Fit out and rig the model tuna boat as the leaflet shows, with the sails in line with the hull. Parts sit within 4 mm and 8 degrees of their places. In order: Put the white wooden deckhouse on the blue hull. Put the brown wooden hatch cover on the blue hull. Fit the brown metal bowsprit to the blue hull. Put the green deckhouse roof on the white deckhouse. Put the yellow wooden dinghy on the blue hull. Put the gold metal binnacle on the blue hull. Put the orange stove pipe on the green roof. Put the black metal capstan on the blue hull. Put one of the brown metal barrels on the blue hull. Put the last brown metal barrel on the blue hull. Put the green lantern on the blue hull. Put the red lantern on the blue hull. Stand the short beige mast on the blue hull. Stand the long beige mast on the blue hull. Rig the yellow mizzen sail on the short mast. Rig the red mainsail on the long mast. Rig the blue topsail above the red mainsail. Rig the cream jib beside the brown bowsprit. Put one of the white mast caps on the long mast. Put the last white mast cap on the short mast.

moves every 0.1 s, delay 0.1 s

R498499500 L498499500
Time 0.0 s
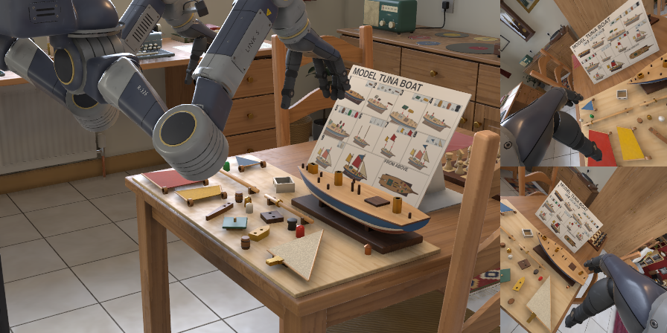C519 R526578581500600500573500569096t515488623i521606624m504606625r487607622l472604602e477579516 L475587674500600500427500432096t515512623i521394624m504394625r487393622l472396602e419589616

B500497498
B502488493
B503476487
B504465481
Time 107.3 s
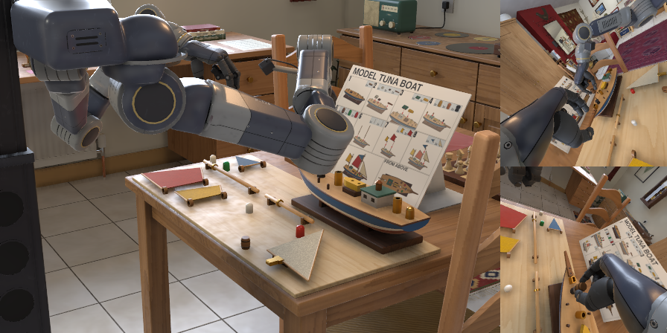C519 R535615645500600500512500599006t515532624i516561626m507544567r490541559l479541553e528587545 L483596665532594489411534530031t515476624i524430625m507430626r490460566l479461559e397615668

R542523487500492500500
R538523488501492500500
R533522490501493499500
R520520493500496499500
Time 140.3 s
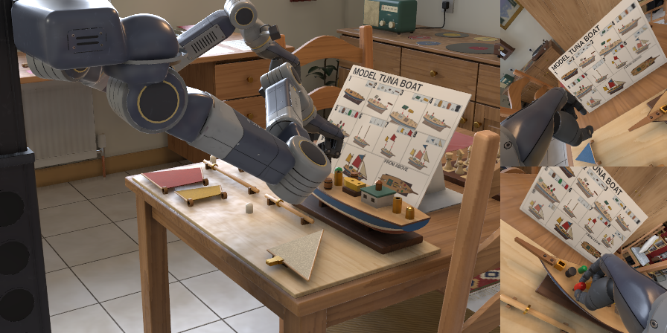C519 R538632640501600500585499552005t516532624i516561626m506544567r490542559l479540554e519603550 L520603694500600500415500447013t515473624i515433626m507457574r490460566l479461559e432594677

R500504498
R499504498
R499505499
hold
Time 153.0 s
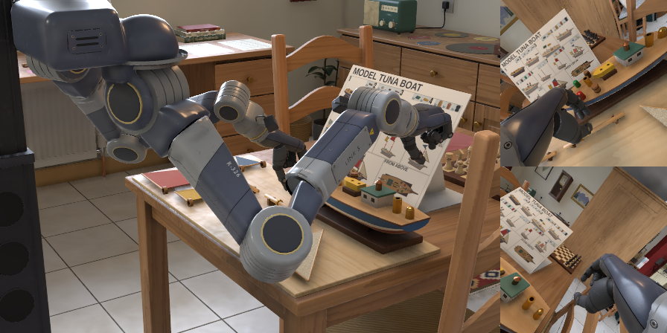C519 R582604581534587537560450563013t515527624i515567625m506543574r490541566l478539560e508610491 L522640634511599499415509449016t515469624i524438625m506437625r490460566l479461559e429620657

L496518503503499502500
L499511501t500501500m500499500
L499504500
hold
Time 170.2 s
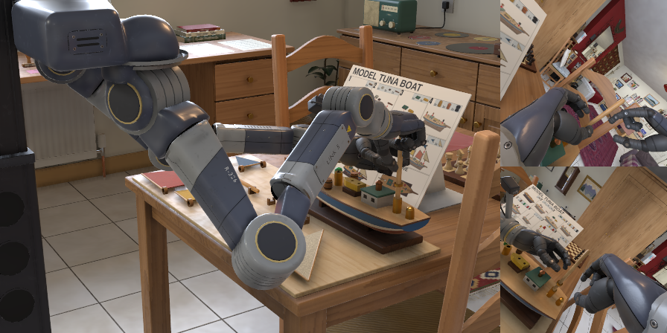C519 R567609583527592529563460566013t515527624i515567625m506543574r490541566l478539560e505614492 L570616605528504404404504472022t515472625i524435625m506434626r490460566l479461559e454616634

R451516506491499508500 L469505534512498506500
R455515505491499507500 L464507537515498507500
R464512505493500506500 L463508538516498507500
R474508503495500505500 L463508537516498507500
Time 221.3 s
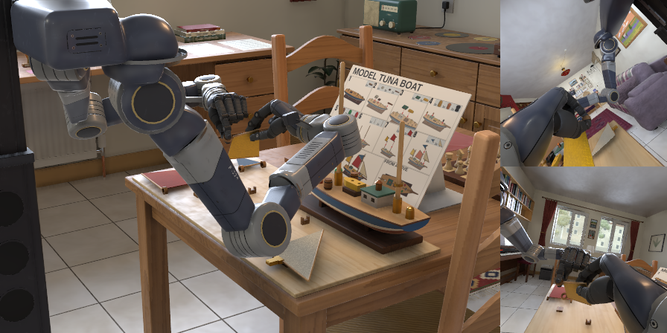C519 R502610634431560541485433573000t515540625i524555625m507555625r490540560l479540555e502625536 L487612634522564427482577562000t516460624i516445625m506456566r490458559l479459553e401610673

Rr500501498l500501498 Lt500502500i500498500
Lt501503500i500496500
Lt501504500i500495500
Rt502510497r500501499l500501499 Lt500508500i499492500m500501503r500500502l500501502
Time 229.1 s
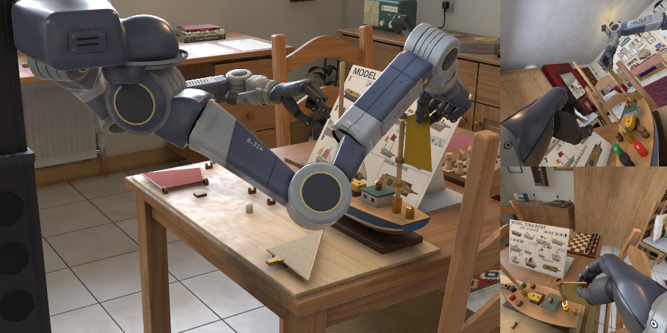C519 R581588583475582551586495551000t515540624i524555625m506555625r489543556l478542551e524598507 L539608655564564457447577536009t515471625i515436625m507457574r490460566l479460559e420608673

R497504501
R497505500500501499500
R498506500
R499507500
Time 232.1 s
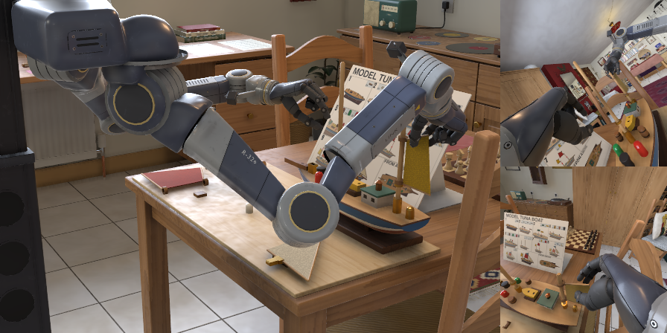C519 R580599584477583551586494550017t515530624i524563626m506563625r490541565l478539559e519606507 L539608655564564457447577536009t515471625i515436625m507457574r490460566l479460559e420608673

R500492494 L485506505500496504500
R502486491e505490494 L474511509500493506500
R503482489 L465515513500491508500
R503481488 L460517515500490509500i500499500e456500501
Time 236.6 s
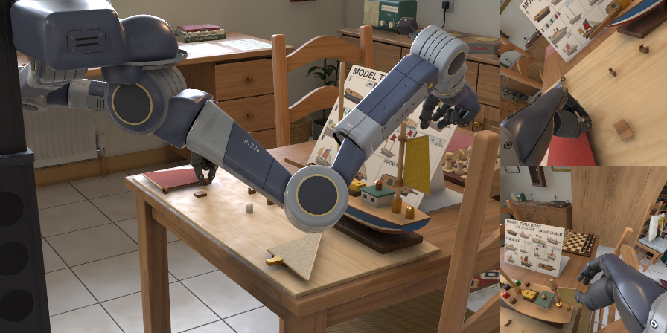C519 R583588577477583551586494550018t515530624i524563626m506563625r490540566l478539560e523598504 L471655684500600500415500448000t515462625i517445626m506457574r490460567l479460559e370595673

Lt501489495i502511495m500500497r500500497
Li502509496m500500497r500500497l501500497
Lt500493498i501505498m500500497r500500497
R495500503502498500500 L500498499t500497499i500503499m500500497r500500497l500500498
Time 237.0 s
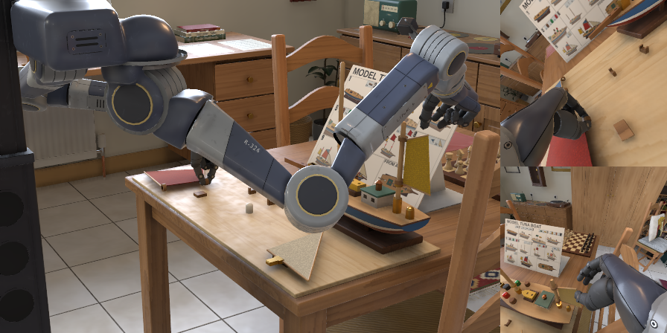C519 R583588577477583551586494550018t515530624i524563626m506563625r490540566l478539560e523598504 L471655684500600500415500448000t516461624i517447625m506456572r490460564l479460557e370595673

R486500509504493499500 L500495499m500500497l500500498
R478499515505489498500i500501500 L499490500t500496499m500500497r500499498l500499498
R473499519507486497500 L499485500
R471499521508484497500 L499479498499501500500e500485507
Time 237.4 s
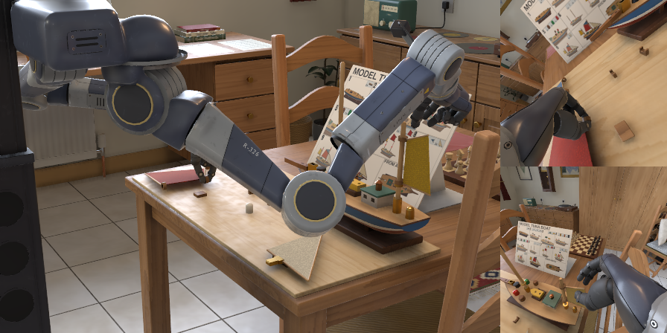C519 R578588581473581553581490557018t515530624i524563626m506563625r490540566l478539560e522601506 L471653684500600501415500448000t515461624i516446625m507456568r490460561l479460555e370594674

R470499521508484497500 L500473494499503499500e499482507
R470499521508484497500t500499500m500501500 L501471488499507497500e494484503
R471500521508484498500 L502473480498511494500e489485500
R470499521508484498500 L502475475497514492500
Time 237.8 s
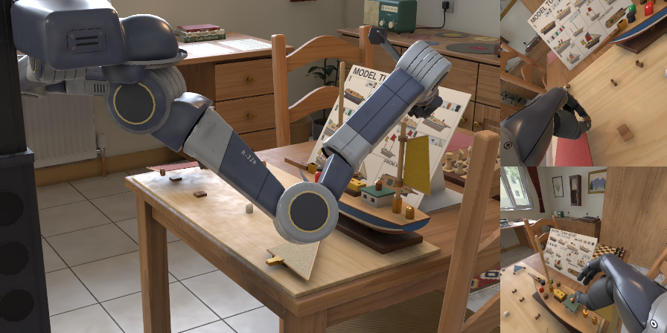C519 R565588590464576554565479573018t515530624i524564626m506563625r490540566l478539560e519607510 L472642682502600499412502452000t515461624i516446625m507456567r490459560l479459554e368587676

R470500521508485497500 L502476473496516491500t501495498m500500501
R471499521508485497500 L503477473496517491500t502494498i501505499m500499500
R471500521508484497500 L503478475496516491500t502493498i501506498m500500499r500499499
R471500522508484497500e498504513 L503480477496516491500t501492498i501507498m500500498r500499498l500500499
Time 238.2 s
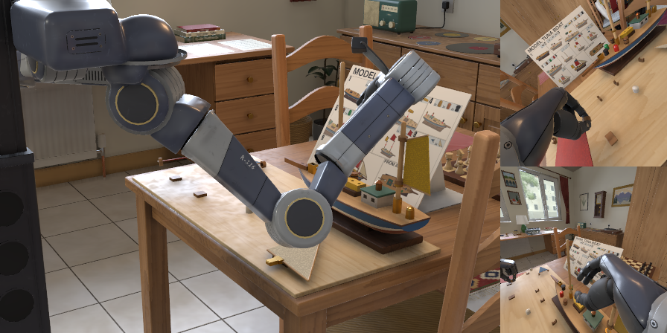C519 R552588600454571553545467583019t515529625i524564626m506564625r490540566l478539560e518611516 L473632670514599493404511473000t515461624i517446625m507456567r490459560l479459554e363581674

R471500522508484498500 L502481478496516491500t501491497i501508497m500500497l500499498
R470499522508484498500t500499500i500501500m500501500 L502482479497516491500t501490497i501508497r499499498
R470499522508484497500 L502484481497516491500m500499498r499499498l500499498
R471499521508485497500 L502486483496516491500
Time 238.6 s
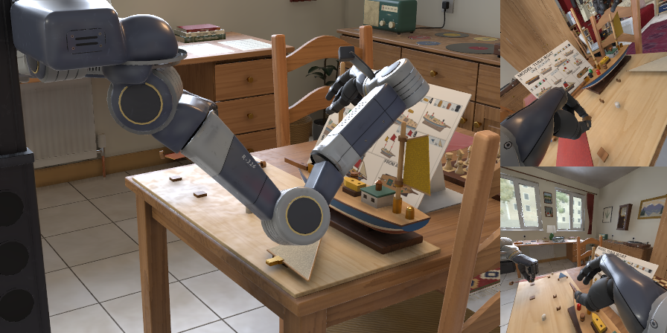C519 R539588610445567549522456587020t515529625i524564626m506564625r490540566l478539560e517612522 L475623661524596483403523496000t515461624i516447625m507456564r490458558l478458552e360579672

R471499521508485497500 L501487484496516491500t501492497i501507497
R470499522508484498500 L501488485496516491500t501495499i501504499
R470499522508484498500 L501489487496516491500t501496499i500503499m500501502r500500501l501501501
R471499522508485497500e501495520 L501489488497517491500r500500502l501501502
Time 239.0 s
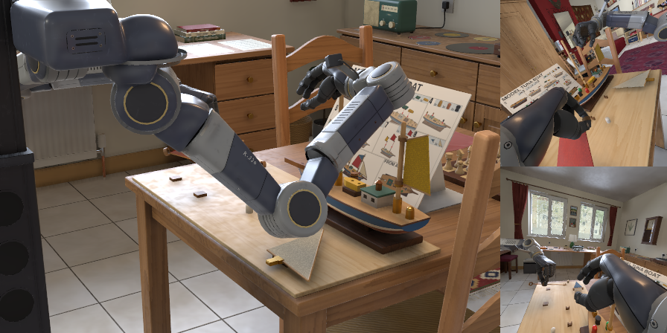C519 R526587619436564542500445583021t515529625i524565626m506565625r490540566l478539560e516613531 L476618653531591471408537517000t515461624i516446625m507455564r490458557l478458551e360590669

R471499521508485497500 L502490488497517491500m500501503r500501503l501501502
R474501518506488498500 L502490488497516492500l500501502
R479506512504493499500 L501490488497516492500e517511505
R487506506 L501490488497516492500e518509506
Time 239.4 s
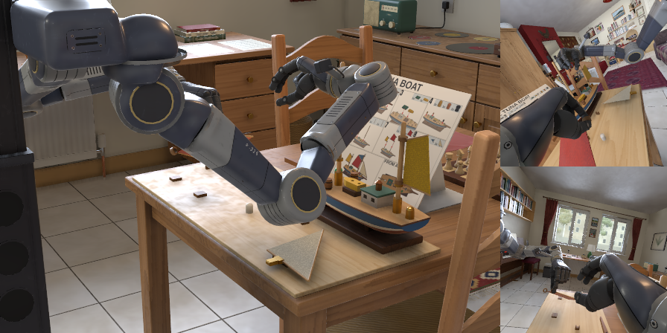C519 R514587629430563535480437575021t515529625i524565626m506565625r490540566l478539560e516611540 L477613648534585459421549536000t516461624i516446625m507456567r490459559l479459554e366599668

R494503501 L502490487496516491500e520510506
L502490487496516491500
L503490488497516492500
L503491488497516492500
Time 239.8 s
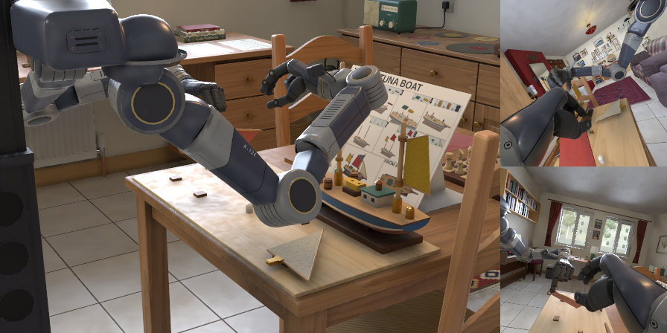C519 R510589631430563534478436573021t515529625i524565626m506565625r490540566l478539560e515612541 L478608643533577446439561550000t516461624i516446625m507456567r490459560l478460554e374603671

L502491488496516491500
L502490488496516491500e524502507
L502490488497515492500e525499509
L502490488497515492500e525499508
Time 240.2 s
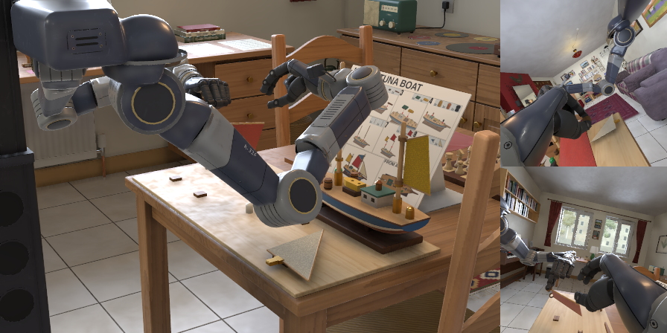C519 R510589631430562534479436573021t515529625i524565626m506565625r490540566l478539560e515612541 L479604638528570435461571559000t516461625i516446625m507456567r490459560l478460554e385605673

L502491489497514493500
L502494492498510495500
hold
L499499498
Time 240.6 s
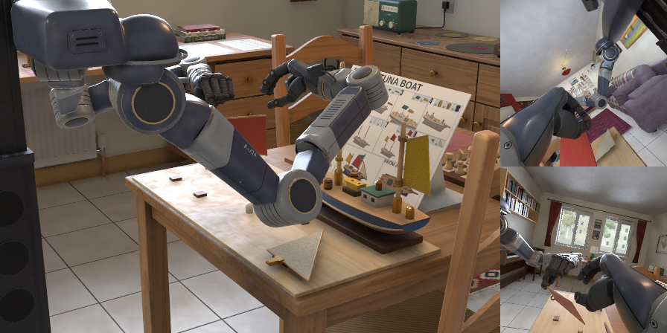C519 R510589631430562534479436573021t515529625i524565626m506565625r490540566l478539560e515612541 L480601633522565427481576562000t516461625i516446625m507456567r490459560l478460554e394605676

hold
hold
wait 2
R501500498 L500499498
hold
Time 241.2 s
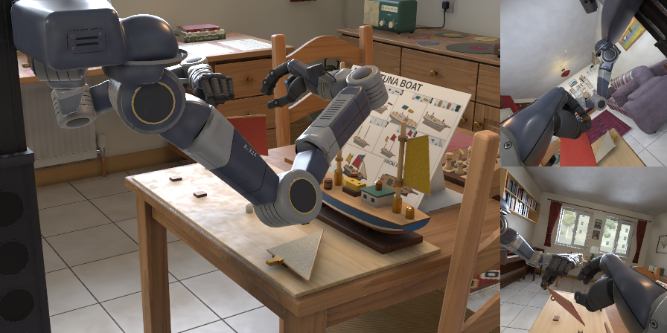C519 R510589631430562534479436573021t515529625i524565626m506565625r490540566l478539560e515612541 L480600633521565427481576562000t516461625i516446625m507456567r490459560l478460554e394605676

L500500498
hold
hold
R499505495499504503500
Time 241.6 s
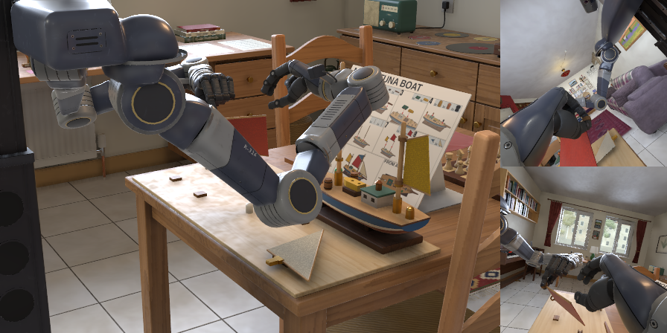C519 R511589630430562534479436573021t515529625i524565626m506565625r490540566l478539560e515612541 L480601633521565427481576562000t516461625i516446625m507456567r490459560l478460554e394605676

R498510491499508507500
R497514488499510509500
R497514489498510509500t500501500
R495513492498509508500
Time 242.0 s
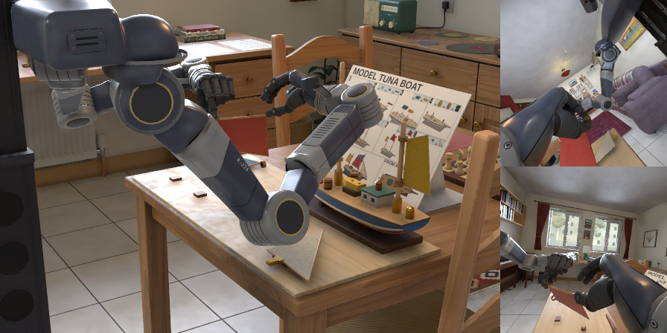C519 R510594627428556542494436576021t515529625i524565626m506565625r490540566l478539560e509619536 L480601633521565427481576562000t516461625i516446625m507456567r490459560l478460554e394605676

R493512496499507506500t500502500i500499500m500499500
R489511502500504504500t501506499i499496499m500497499r500500499l501500499
R487510506t500503500i500497500m500496500r500501500l501500500
R487508507t500504499i500498499m500498499r500501500
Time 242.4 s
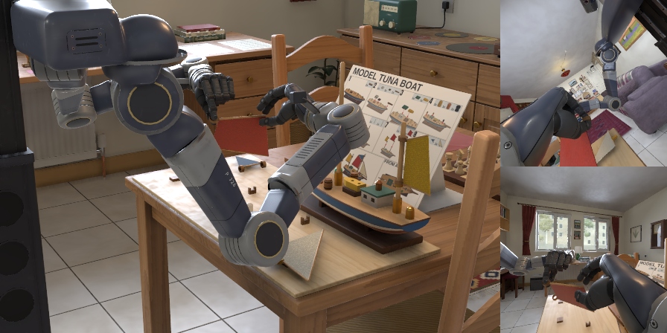C519 R506599627428550547506437577015t515532624i524562625m506563625r490540566l479539559e500626532 L480601633521565427481576562000t516461625i516446625m507456567r490459560l478460554e394605676

R488507506t500499500i500499500m500499500r500500501
R493504503
hold
hold
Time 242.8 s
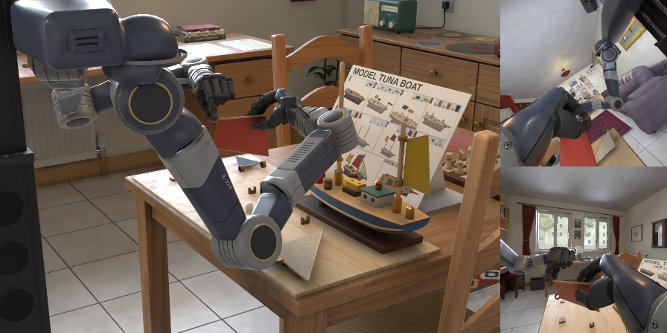C519 R503601630428551547506437577014t515532624i524561625m506562625r490540566l479539560e498628532 L480601633521565427481576562000t516461625i516446625m507456567r490459560l478460554e394605676

Rt500503500i500497500m500496500
Rt500504500i500496500
Ri500496500m500495500
Rt500504500i500496500m500495500 Lt499496498m500500501
Ri500496500m500495500
Rt500504500i500495500m500495500
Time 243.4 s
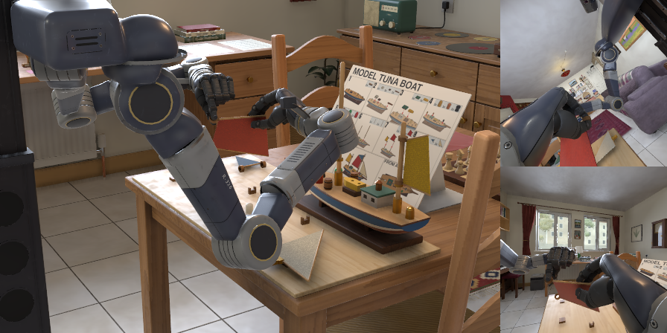C519 R503601630428551547506437577005t515536624i524556625m506556625r490540566l479539560e498628532 L480601633521565427481576562000t516461624i516446625m507456567r490459560l478460554e394605676

Rt500499500i500495500m500500499
Rt500505498i499499499m500498498r500500499
Rt501511496i499498498m500496498r500500497l500500498
Rt502516494i499496497m499494497l500500497
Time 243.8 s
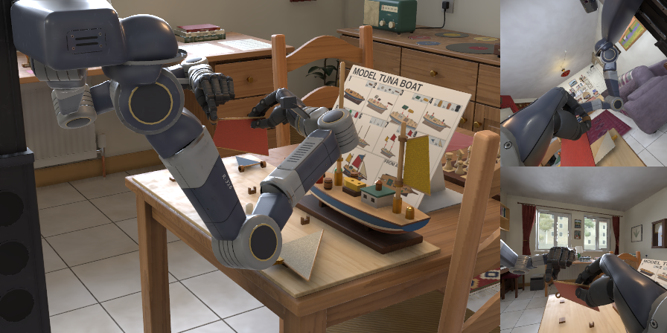C519 R503601630428551547506437577002t515536624i524553626m506554625r490540566l479539560e498628532 L480601633521565427481576562000t515461624i516446625m507456568r490459560l478460554e394605676

Rt501514495r500500497
Rt501512496i499494498r500500497l501500497
Rr500500497
Rr500500497l501501498
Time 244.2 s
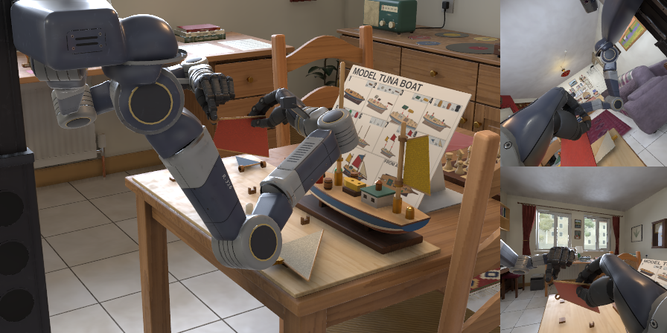C519 R503601630428551547506437577000t515539624i524554625m506553624r490540562l479539556e498628532 L480601633521565427481576562000t515461624i516446625m507456568r490459560l478460554e394605676

Ri498495498r500500497l500500498
Lt500496499i501502499
Rr500501497l500500498 Lt500499500i500501500
Lt500501500i500499500
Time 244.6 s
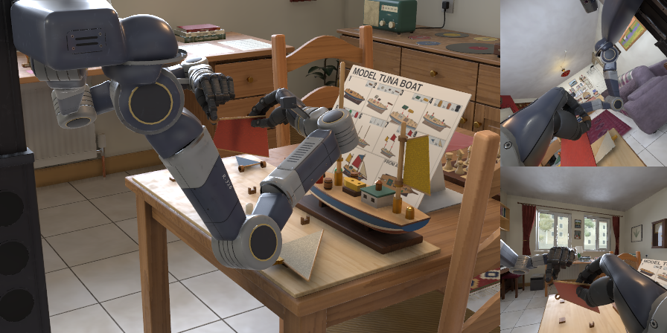C519 R503601630428551547506437577000t515539624i523553625m506553624r491540559l479539553e498628532 L480601633521565427481576562000t515461624i516446625m507456568r490459560l478460554e394605676

Lt500502500i500498500
Rr499501499l500501499 Lt500503500i500497500
Lt500504500i499496500
Lt500507500i499492500m500500502r500500502l500500502
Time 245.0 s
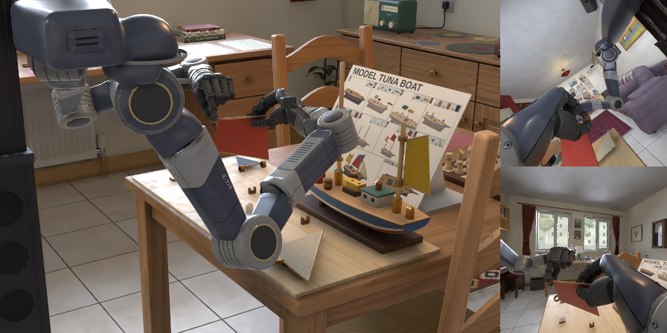C519 R503601630428551547506437577000t515539624i523554625m505553624r490541557l479540552e498628532 L480601633521565427481576562000t515464624i516444625m507456568r490459560l478460554e394605676

Ri499494498r500502499l500501499 Li499493500m500501504r500500503l501501504
Lr500499503
Lm500501503r500500502l501501503
L499499500m500500502r500500502
